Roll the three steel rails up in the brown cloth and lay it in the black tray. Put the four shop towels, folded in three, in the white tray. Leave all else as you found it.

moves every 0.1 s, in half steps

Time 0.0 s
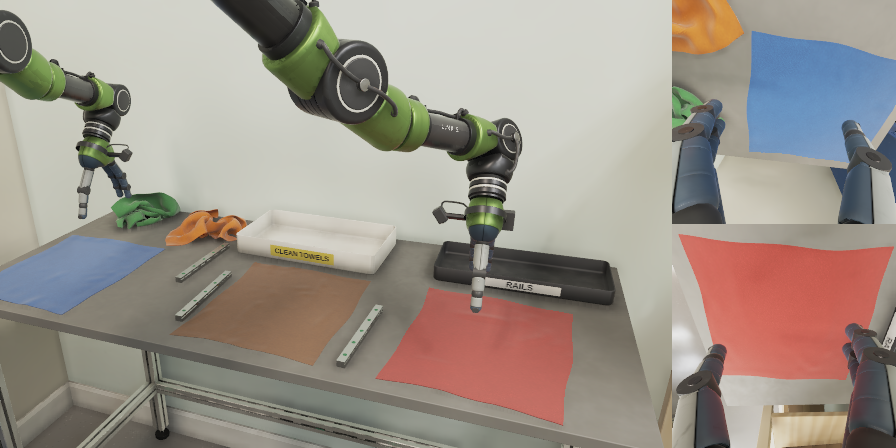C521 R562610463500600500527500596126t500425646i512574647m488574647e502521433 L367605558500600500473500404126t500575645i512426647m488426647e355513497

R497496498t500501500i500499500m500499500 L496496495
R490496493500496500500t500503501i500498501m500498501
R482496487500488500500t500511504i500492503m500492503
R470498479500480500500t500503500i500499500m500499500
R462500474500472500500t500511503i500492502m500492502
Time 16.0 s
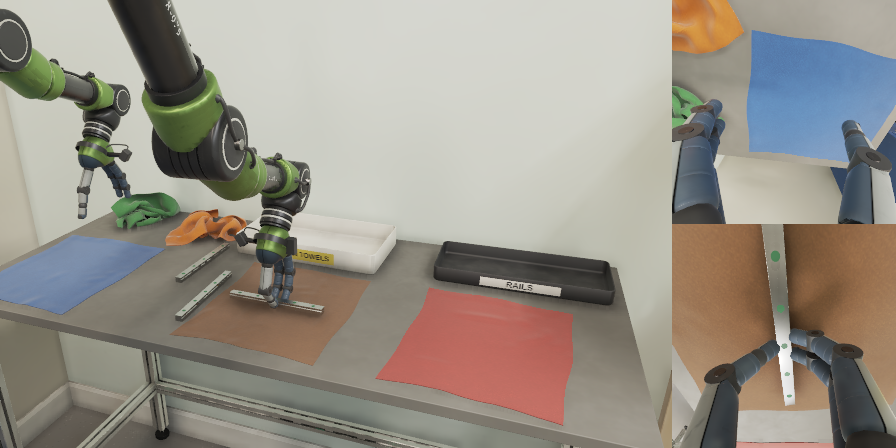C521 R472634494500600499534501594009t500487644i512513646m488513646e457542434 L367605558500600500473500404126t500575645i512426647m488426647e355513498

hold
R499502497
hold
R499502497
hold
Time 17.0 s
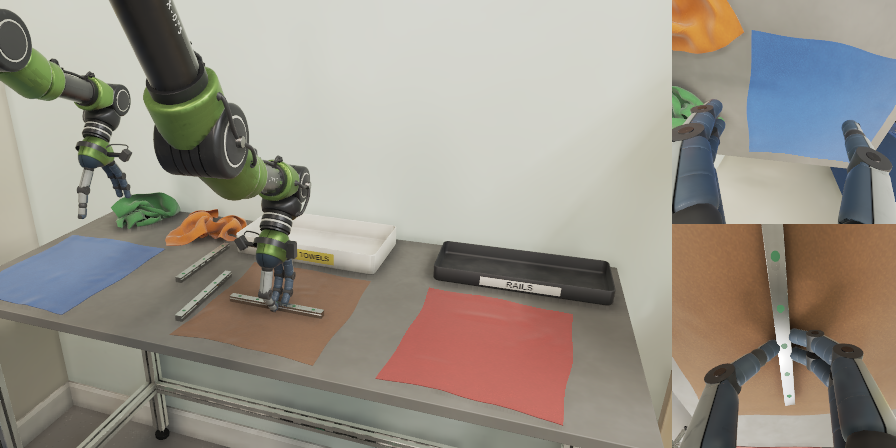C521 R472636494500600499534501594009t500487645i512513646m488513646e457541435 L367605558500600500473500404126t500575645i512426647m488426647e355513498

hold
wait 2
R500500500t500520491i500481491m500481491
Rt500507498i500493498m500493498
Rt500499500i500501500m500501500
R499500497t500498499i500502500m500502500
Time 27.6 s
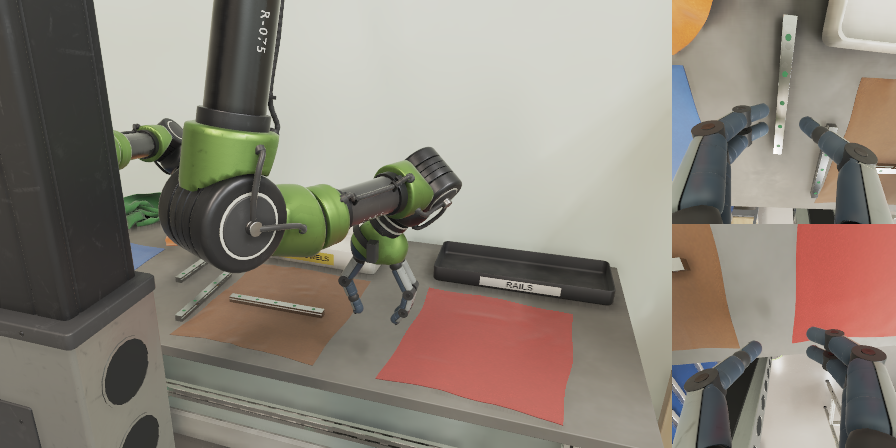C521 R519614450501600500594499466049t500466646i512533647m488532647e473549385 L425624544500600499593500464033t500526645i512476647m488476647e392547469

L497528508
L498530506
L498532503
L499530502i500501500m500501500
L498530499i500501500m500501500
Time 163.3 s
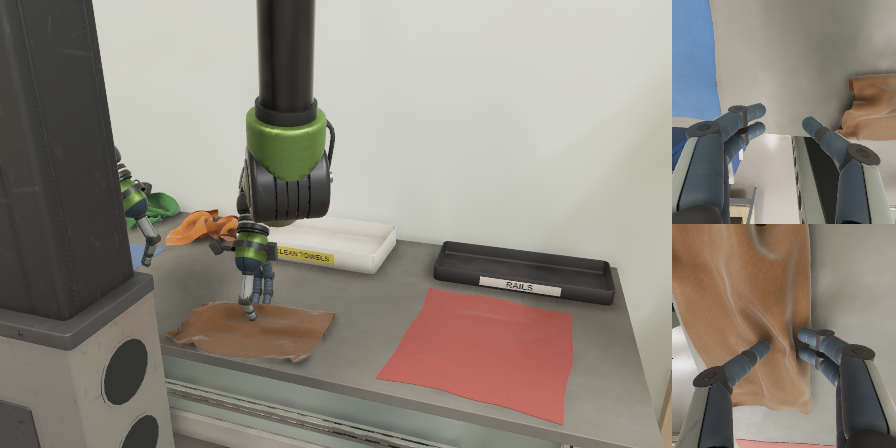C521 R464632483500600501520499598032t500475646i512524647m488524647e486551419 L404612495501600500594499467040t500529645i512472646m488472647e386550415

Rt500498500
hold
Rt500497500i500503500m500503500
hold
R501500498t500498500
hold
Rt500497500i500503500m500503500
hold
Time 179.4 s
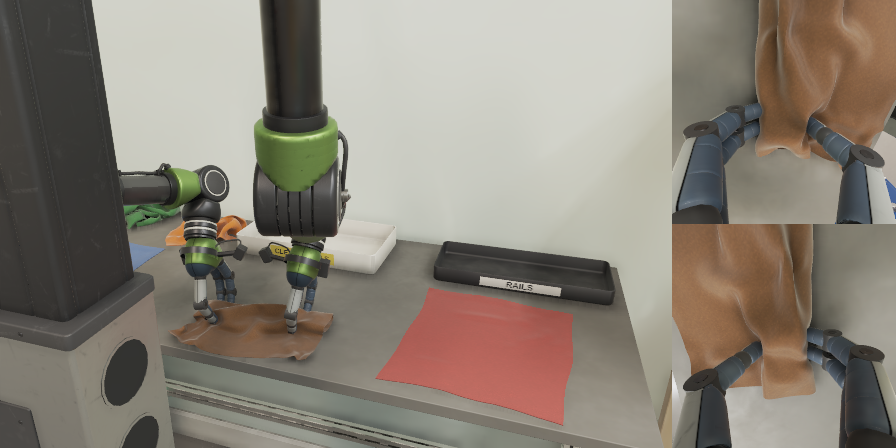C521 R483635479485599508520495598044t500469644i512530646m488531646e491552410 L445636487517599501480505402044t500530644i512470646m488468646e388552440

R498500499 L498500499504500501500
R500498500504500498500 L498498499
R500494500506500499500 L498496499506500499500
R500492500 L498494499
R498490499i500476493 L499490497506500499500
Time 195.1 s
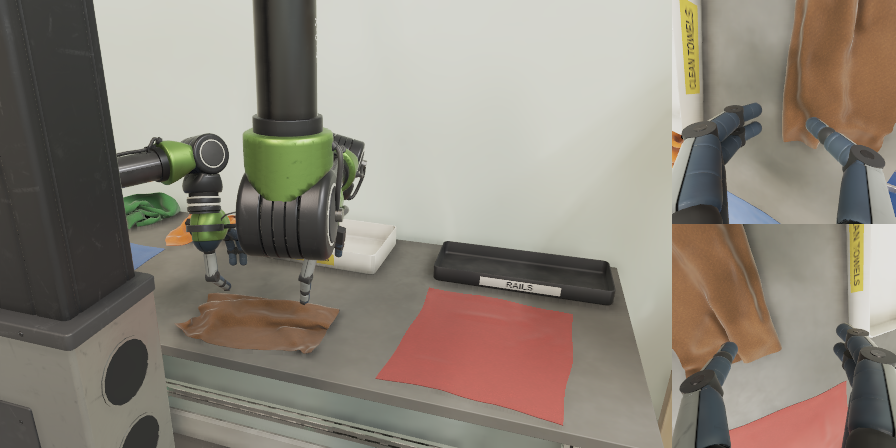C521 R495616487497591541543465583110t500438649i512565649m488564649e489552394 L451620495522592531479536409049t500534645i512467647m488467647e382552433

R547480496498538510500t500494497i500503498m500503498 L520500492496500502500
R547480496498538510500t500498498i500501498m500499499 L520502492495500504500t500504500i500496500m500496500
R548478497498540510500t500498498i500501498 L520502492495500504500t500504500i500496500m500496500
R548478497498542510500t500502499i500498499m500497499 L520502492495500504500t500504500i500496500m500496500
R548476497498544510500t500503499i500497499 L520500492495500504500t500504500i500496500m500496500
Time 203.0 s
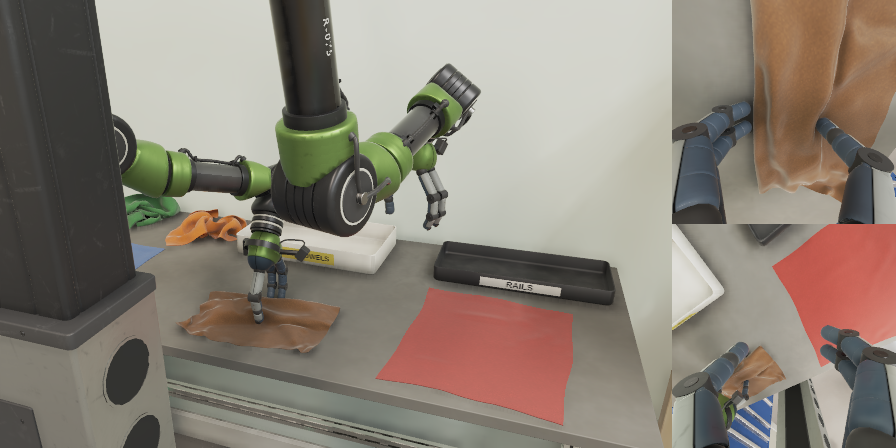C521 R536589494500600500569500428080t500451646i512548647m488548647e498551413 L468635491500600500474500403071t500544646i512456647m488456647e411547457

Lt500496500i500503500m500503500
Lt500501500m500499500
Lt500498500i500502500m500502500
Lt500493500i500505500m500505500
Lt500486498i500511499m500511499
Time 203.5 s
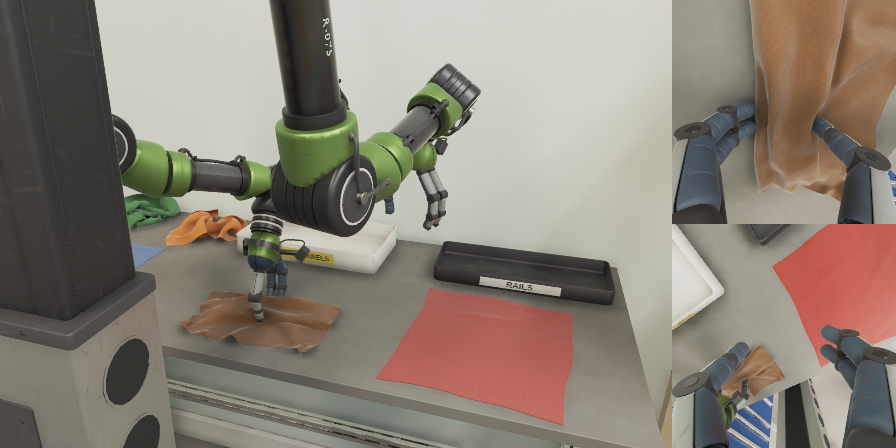C521 R536589494500600500569500428080t500451646i512548647m488548647e498551413 L468635490499600500474500403060t500539645i512462646m488462646e411547457

L498500499t500479495i500516497m500516497
Lt500477494i500517497m500517497
Lt500485497i500511498m500512498
Lt500490498i500508499m500508499
Lt500491499i500507500
Lt500495500i500503500m500504500
Lt500497500m500503500
Lt500491499i500506499m500506499
Lt500488497i500509498m500509498
Lm500509499
Lt500480495i500515497m500515497
Lt500471490i500522494m500522494
Lt500469488i500524493m500524493
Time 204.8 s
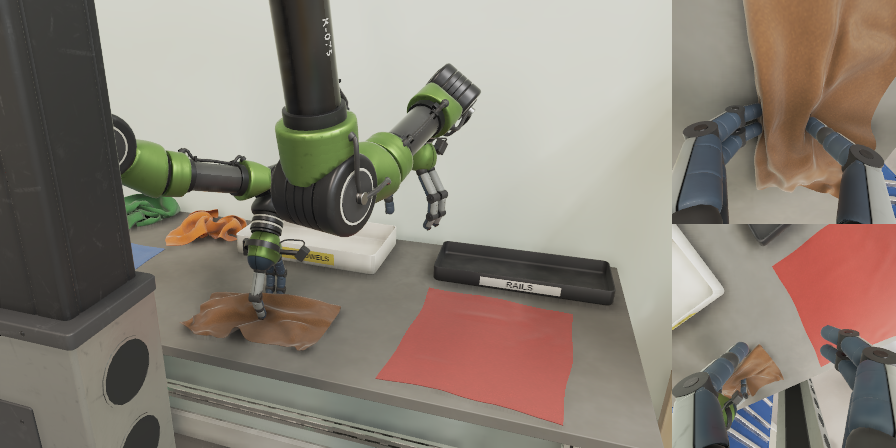C521 R536589494500600500569500428080t500451646i512548647m488548647e498551413 L468635490500600500474500403044t500531645i512470646m488469646e411547457

Lt500468488i500524493m500525493
Li500525493
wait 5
R501498498 L500500500500506500500
R503498499 L503500499500514500500
R506498499t500504500i500497500m500497500 L504500501500520500500
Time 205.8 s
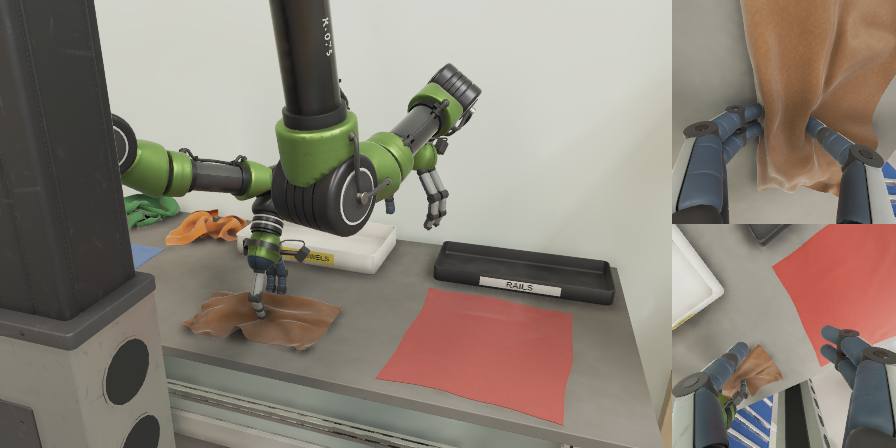C521 R537589494500600500569500428080t500451646i512548647m488548647e498551413 L469635491500600500471500404043t500530644i512470646m488470646e411547457

R507500500500502500500t500499500i500501500m500501500 L504500501500524500500
R508500498t500505500i500496500m500496500 L506500499498526499500
R508500498t500499500i500500499m500500499 L506500499500528500500
R508498498502502501500 L507500500500528500500
R510498500i500501500m500501500 L507500500500530500500t500469488m500525493
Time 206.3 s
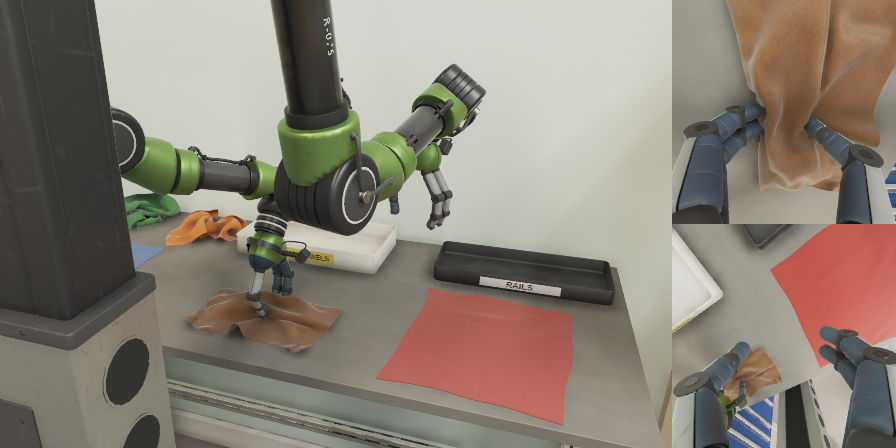C521 R538589494500600500569500427077t500452646i512546646m488547646e499551413 L470635491500600500455500411043t500530644i512470646m488470646e414546459

R510498500500502500500 L509500501500532500500
R511498498 L507500500500532500500
R511498498500502500500 L509500501500534500500
R511498498 L507500500500534500500
R510498500500502500500t500504500i500496500m500496500 L507500500500536500500
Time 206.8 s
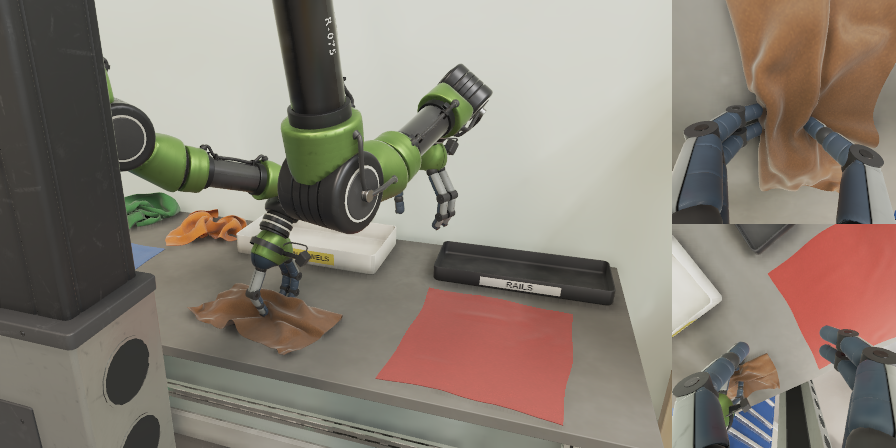C521 R541589494499600500568500426078t500452646i512547647m488547647e500551414 L472635491500600500437500422043t500530644i512470646m488470646e418544460

R510498500t500501500i500499500m500498500 L507500500500536500500
R511498498501502498500t500505500i500496500m500496500 L509500501500538500500
R513500499t500499500i500501500m500501500 L509500501500538500500
R513500499500504500500m500501500 L510500500500538500500
R514498500 L507500500500538500500
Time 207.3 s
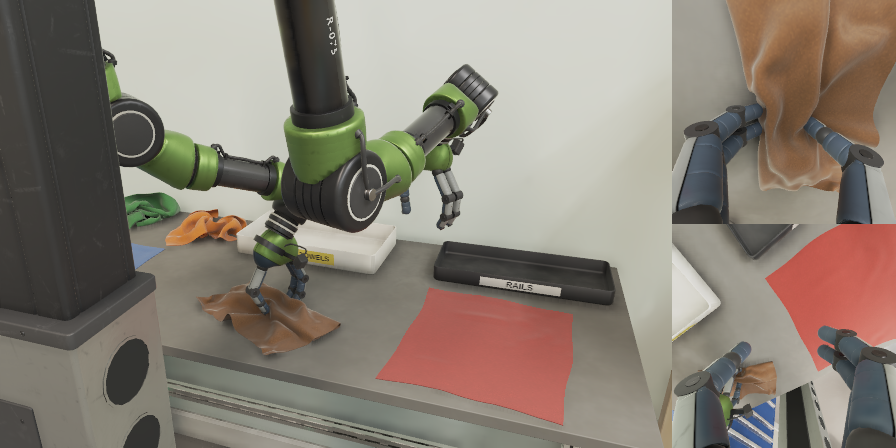C521 R544589494500600500567500425074t500454646i512545647m488545647e501551415 L474635492500600500420500440043t500530644i512470646m488470646e421542460

R514498500500504500500 L507500500500540500500
R516498499 L507500500500542500500
R516498499 L507500500500542500500
R516498499500502500500 L507500500500542500500
R517498500 L507500500500542500500t500469488
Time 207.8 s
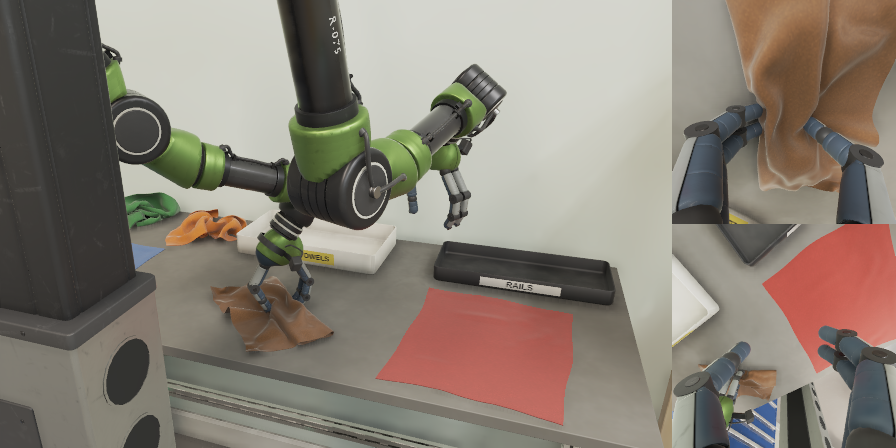C521 R547589494500600500565501424075t500453646i512546647m488545647e503550416 L475635492500600500407500463042t500530644i512470646m488471646e424541460

R517498500500502500500 L507500500500542500500
R517498500 L509500501500542500500
R517498500501504498500 L509500501500544500500
R516498499 L509500501500544500500
R513498499 L507500500500544500500
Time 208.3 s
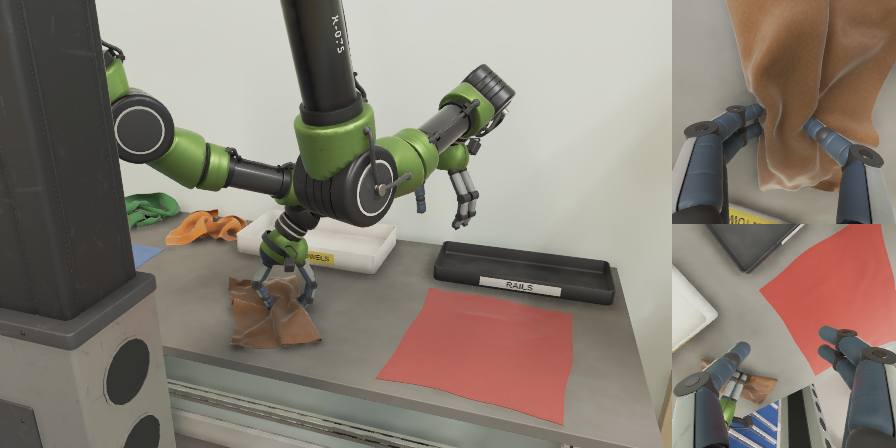C521 R551589494500600501564501423075t500453646i512546647m488545647e505550418 L477635492500600499400500490042t500530644i512470646m488471646e426541459

R508498498500502500500 L506500502500544500500
R506498499500502500500 L506500502500544500500
R501498498500504500500 L509500501501544498500
L509500501501544498500
R498498499 L509500501501544498500
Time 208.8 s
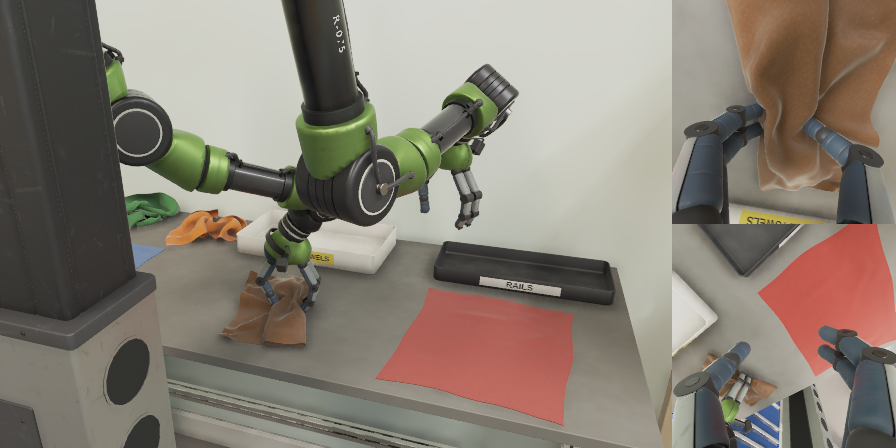C521 R552589494500600501563501422075t500453646i512546647m488545647e505550418 L479635493500600499402500519042t500530644i512470646m488471646e426541457

R498498499500502500500 L509500501500544500500
R498498499500502500500 L509500501500544500500
R498500499500504500500 L507500500500544500500
L507500500501544498500
L506500502501542498500
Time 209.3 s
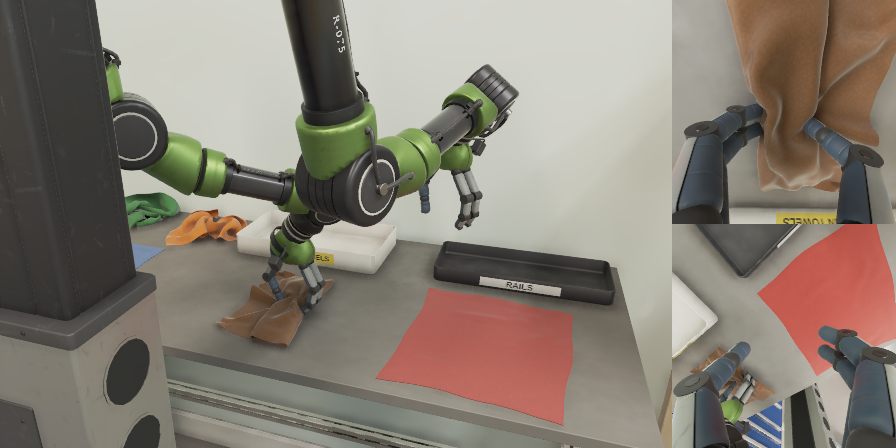C521 R552589494499600500561501421075t500453646i512546647m488545647e505550418 L481635493500600499411500546042t500530644i512471646m488471646e425542455

R496498499500502500500 L507500500501542498500
L509500501500542500500
R497498501500502500500 L509500501500542500500
R498498499 L509500501500542500500
R498498499500504500500 L506500502501542498500
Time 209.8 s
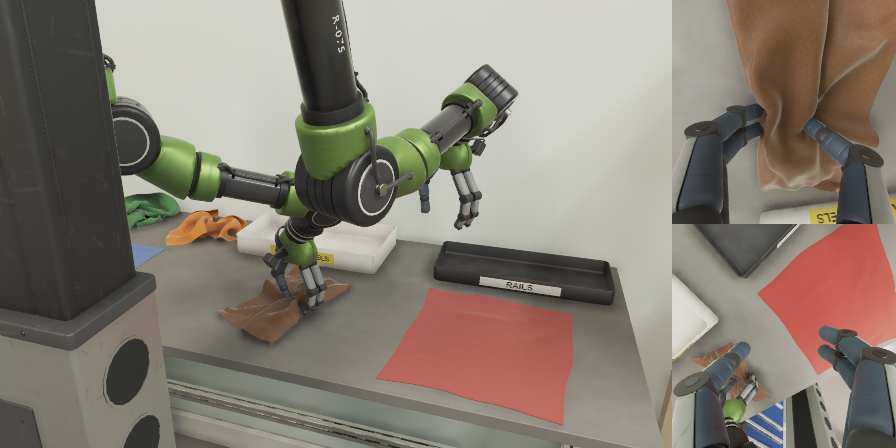C521 R552589494499600500560501420075t500453646i512546647m488545647e505550418 L483635494499600499427500568042t500529644i512471646m488471646e423543453

L504500501501540498500
L504500501501540498500
L504500501500540500500
R497498498500502500500 L507500500500538500500
L507500500500538500500
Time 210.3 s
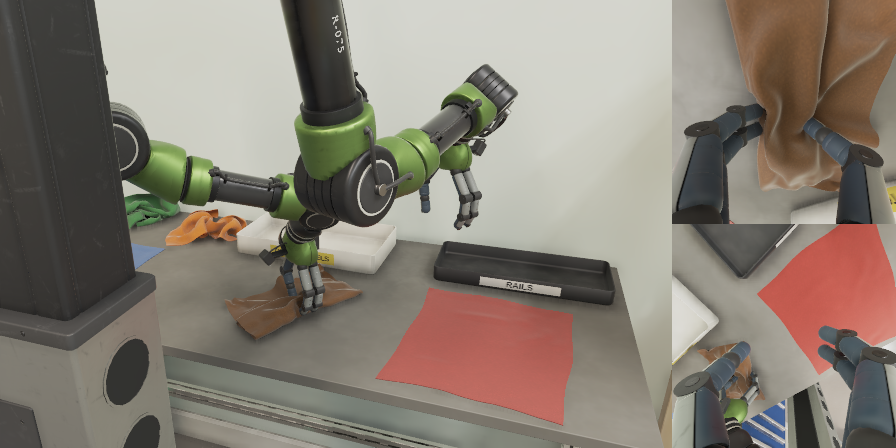C521 R552589494499600500559501419075t500453646i512546647m488545647e505550418 L484635494499600499447500585042t500529644i512471646m488471646e420545451

L507500500501536498500
R498498499501502498500 L504500501501536498500
L504502501501534498500
R497498501500504500500 L504500501500534500500
L504500501500534500500
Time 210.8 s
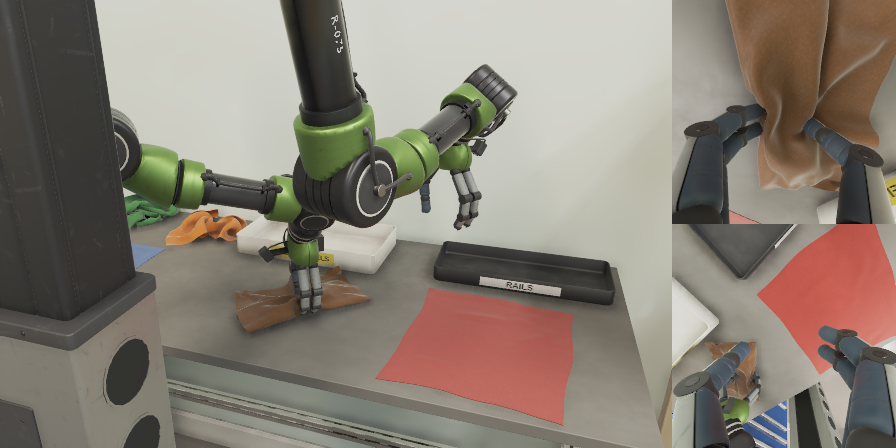C521 R552589494499600500558501418075t500453646i512546647m488545647e505550417 L486635494499600500467500594042t500529644i512471646m488471646e417546449

L503502499500532500500
L503502499500532500500
L503500499500530500500
R497498498501502498500 L503500499500528500500
L502500501501528498500
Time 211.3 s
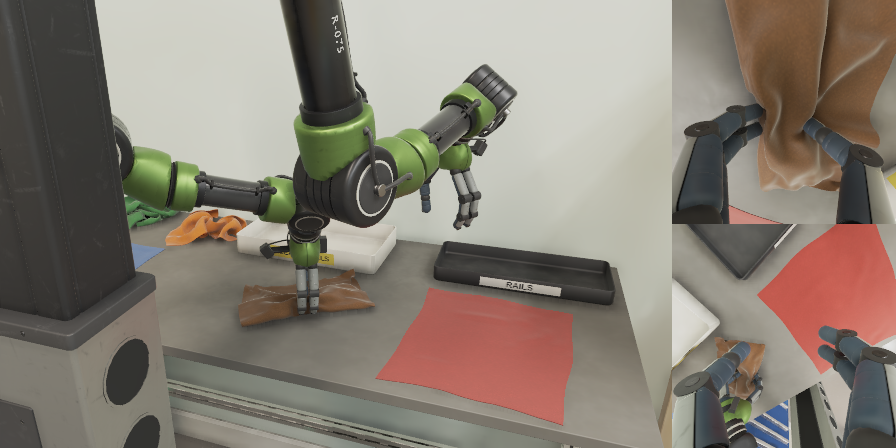C521 R552589494499600500557501418075t500453646i512546647m488545647e505550417 L487635494499600500486500599042t500529644i512471646m488471646e415547449

L502500501501526498500
R498498499500502500500 L502500501501524498500
hold
L500500500500510500500
hold
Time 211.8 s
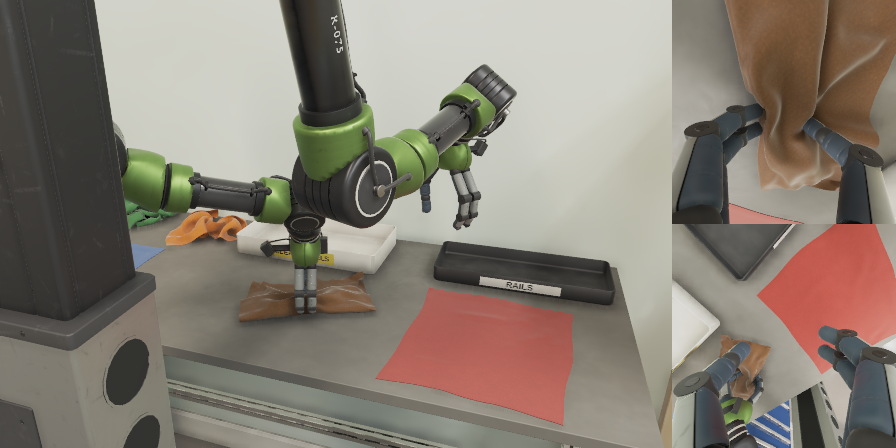C521 R552589494499600501556501417075t500453646i512546647m488545647e504550417 L487635495499600500499500600041t500529644i512470646m488471646e413548448

L498500499
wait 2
Rm500501500 Lt500475491i500521494m500520494
Lt500479494i500517496m500517496
Rt500499500i500501500 Lt500481495i500515497m500515497
Rm500501500 Lt500490498i500509498m500508498
Rt500498500i500502500m500502500 Lt500502501i500499500m500498500
Lt500506501i500496500m500495500
Rm500501500 Lt500506501i500495500m500495500
hold
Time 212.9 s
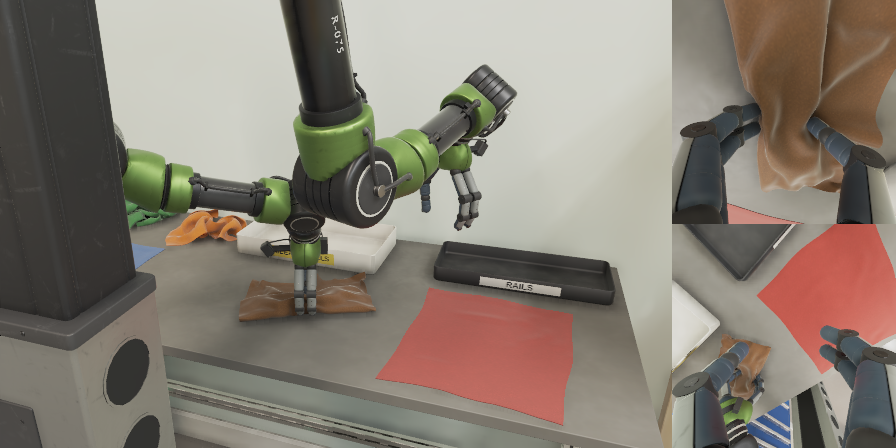C521 R552589494499600501556501417079t500451646i512547647m488547647e504550417 L487635495499600500499500600052t500535645i512466646m488466646e413548448

Li500498500
hold
Ri500501500m500501500 Lt500502500i500498500m500497500
hold
hold
Lt500501500
Rt500498500i500501500m500501500 Lt500503500i500496500m500497500
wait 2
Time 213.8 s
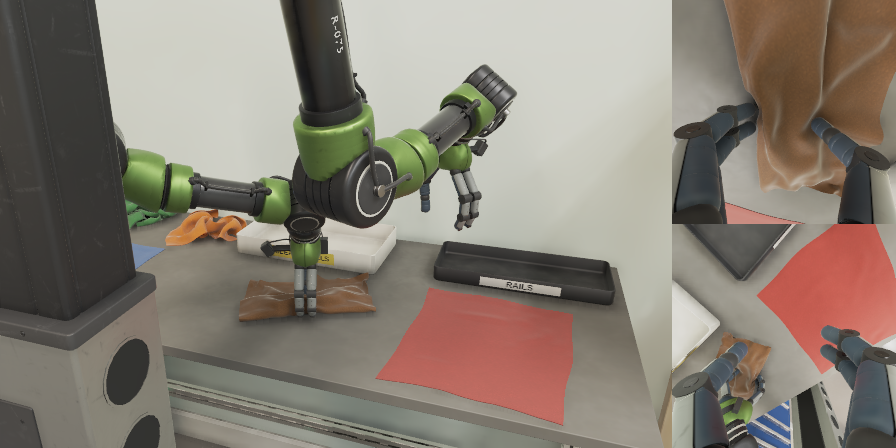C521 R552589494499600501556501417081t500450646i512548647m488548647e504550417 L487635495499600500499500600062t500540645i512461646m488461646e413548448

hold
Ri500501500m500501500 Lt500504500i500497500m500497500
hold
Ri500501500 L498498499
Lt500501500
Rt500499500i500502500m500501500 Lt500503500i500497500m500497500
L498496499
Ri500501500m500501500
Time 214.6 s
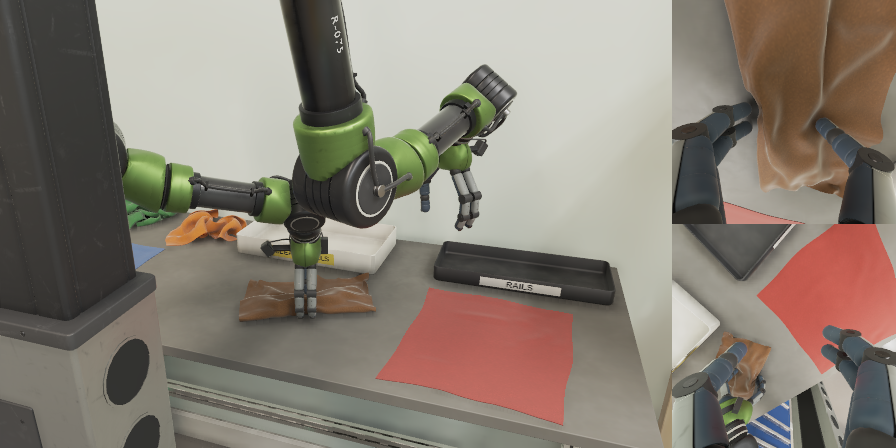C521 R552589494499600501556501417083t500449646i512550647m488550647e504550417 L487635495499600500499500600072t500545645i512456646m488456646e413548448

hold
R494500498t500499500i500501500m500501500 L497496498t500502500i500498500m500497500
R491502499498502499500 L496494499
R485506497498504499500m500502500 L496490499t500503500i500496500m500497500
R476512496 L494484498
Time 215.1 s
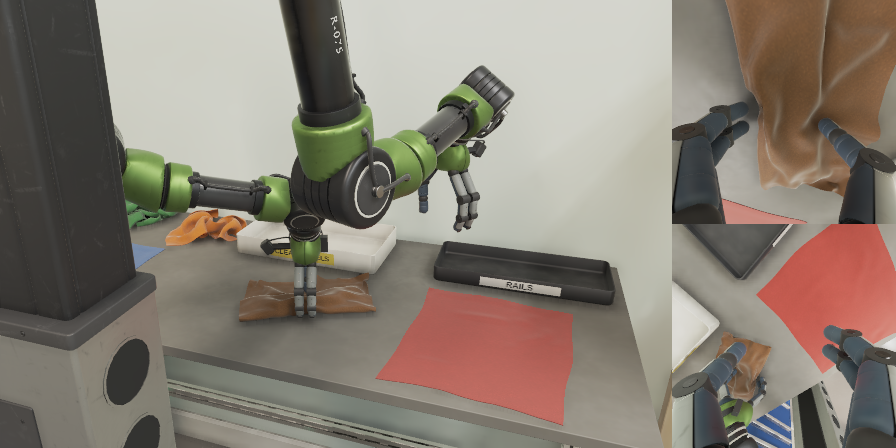C521 R551590494500600500555500416085t500448646i512551647m488551647e504550417 L487634495499600500499500600078t500548645i512453646m488453646e412548448

R469518493501506498500t500498500i500501500 L492478497t500503500i500496500m500497500
R461524493 L491474499
R457528492500506500500i500501500m500501500 L491472499t500503500i500497500m500496500
R455530495500506500500i500501500 L488470499
R452532496i500502500m500501500 L488472499t500503500i500497500m500496500
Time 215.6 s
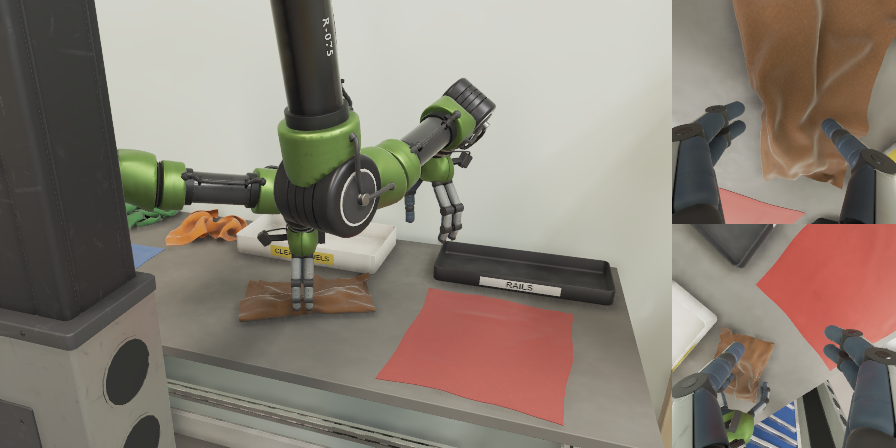C521 R544595493500600500552500415088t500447646i512552647m488552647e499551413 L486629495500600500499500600086t500552646i512449646m488449646e409549447

R455530498500504500500 L488474499
R456530496500504500500t500499500m500501500 L486480500498500499500t500502500i500498500
R461528497500506500500 L484482499
R462530498501506498500m500501500 L481484499496500499500t500502500i500499500
R464530499501506498500 L477486498t500501500i500499500
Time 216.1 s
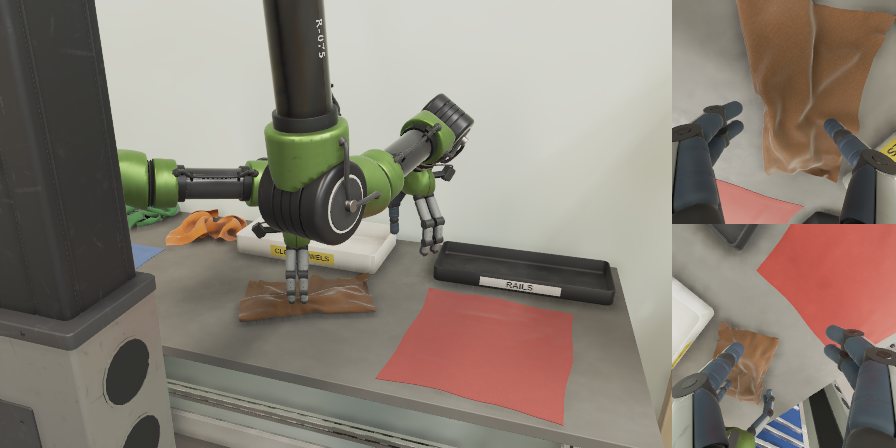C521 R537601493500600500549500413090t500446646i512553647m488553647e495552408 L484625495500600499499501600090t500554646i512447646m488447646e406550446

R464530499t500499500i500501500m500502500 L470488498t500501500m500499500
R464530499500506500500 L464490499497500501500i500499500
R464530502 L460490499496500499500t500501500i500499500m500499500
R464530502500506500500i500501500 L455492498
R464532502t500499500 L455492498t500501500i500499500m500499500
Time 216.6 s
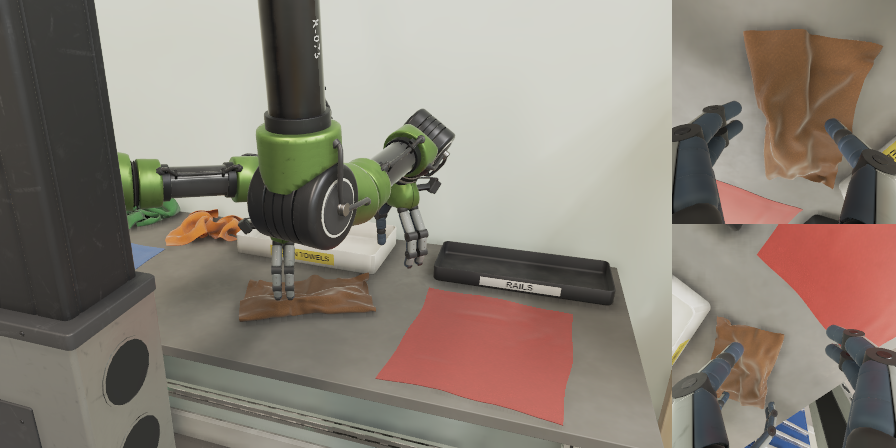C521 R530607493500600500546499411092t500445646i512554647m488554647e492552405 L477624495500600497499503600092t500555646i512446646m488446646e400551444

R464532502500506500500 L450494499498500499500i500499500
R472528502 L458494498498500499500
R480518501 L470496498
hold
hold
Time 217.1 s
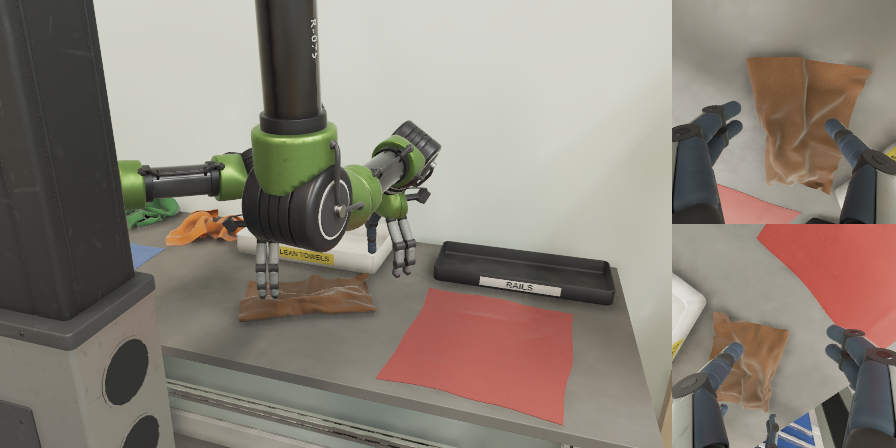C521 R526612494500600499544499410092t500445646i512554647m488554647e491552403 L470623494501600496499504600093t500556646i512446647m488446646e394552442

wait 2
R498498499
hold
Re500508500 Le502508501
R498496499e500516500 Le500516500
Re500524500 Le498524499
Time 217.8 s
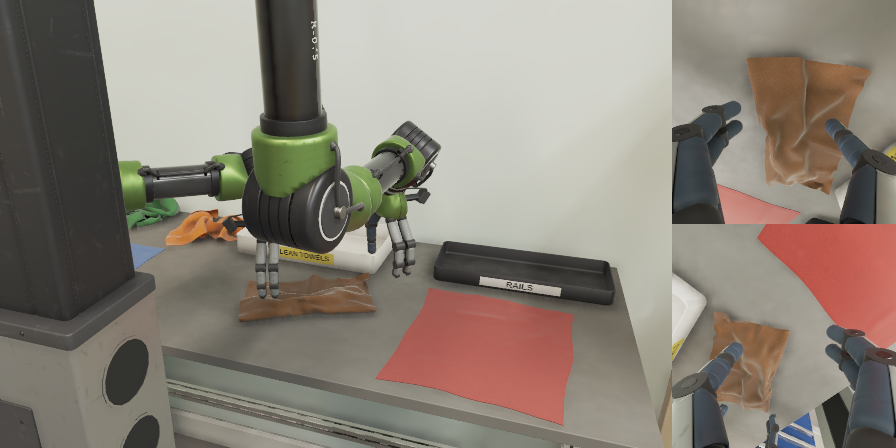C521 R526612494500600500544499410092t500445646i512554647m488554647e491553403 L470623495500600496499504600093t500556646i512446647m488446646e394553442

Re500530500 L498498499e498530499
Re500536500 Le498536499
Re502542501 Le498542499
Re501548503 Le498548499
Re502552504 Le500552500
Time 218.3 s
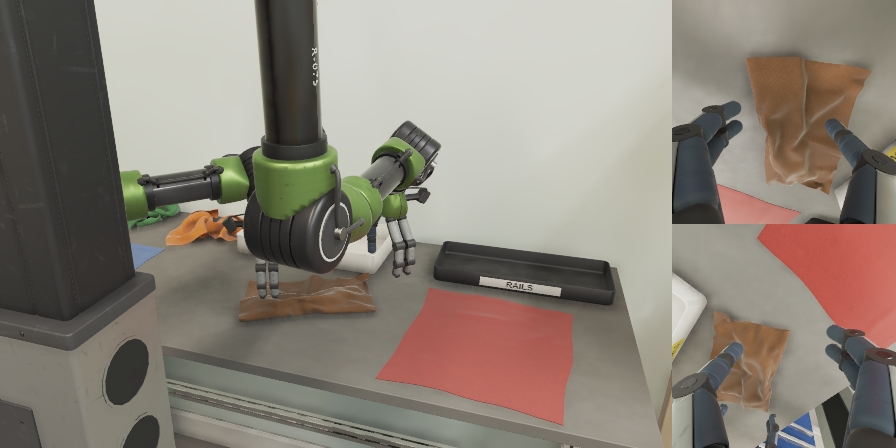C521 R526612494500600500544500410092t500445646i512554647m488554647e491560403 L470623495500600496499504600093t500556646i512446647m488446646e393560441

Re504556505 Le500556500
Re504558508 Le502558501
Re504558508 Le503558502
Re506558509 L499498497e505558503
Re506558512 Le505558503
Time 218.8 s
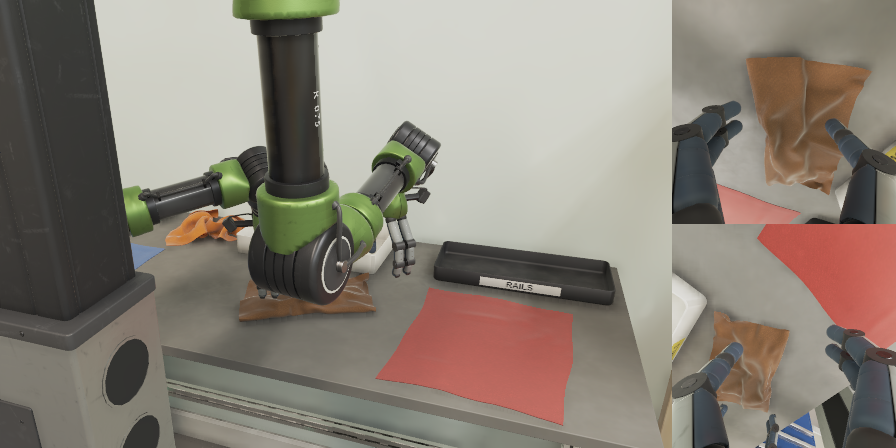C521 R526611494500600500544500410092t500445646i512554647m488554647e492571404 L470623495501600496499504600093t500556646i512446647m488446646e393570441

Re508558513 Le508558503
Re508558513 L498498499e509558504
Re509558516 Le511558505
Re509554516 Le511554505
R498500499e509548516 L498500499e511548505
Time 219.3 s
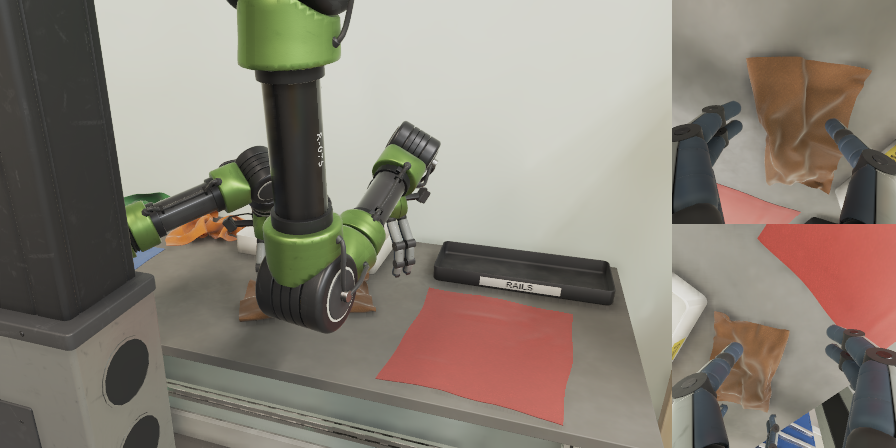C521 R526611494500600500544500410092t500445646i512554647m488554647e493582406 L471623494501600496499504600093t500556646i512446647m488446646e394582442

Re508540513 Le511540505
Re506532512 Le509532504
hold
Re504518505 Le505518503
hold
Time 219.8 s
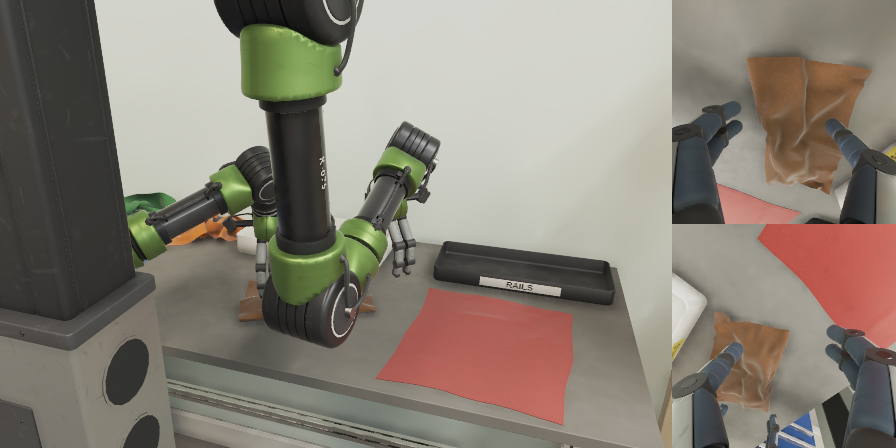C521 R526611494500600500544500410092t500445646i512554647m488554647e494588408 L471623494500600496499504600093t500556646i512446647m488446646e395587442

hold
L498500499
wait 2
R498500499
R500500500 L499500502 B499500500
R501500503 L501500503 B498500500
